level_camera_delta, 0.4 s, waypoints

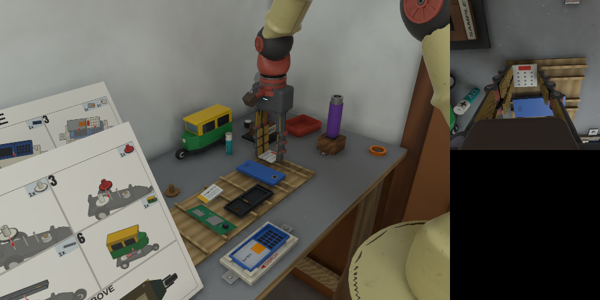R 104 455 794, 0 100 0, 71 0 -70, 45. Camera 492, -2 49 87, 100 3 0

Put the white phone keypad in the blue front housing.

R497471472498466501496
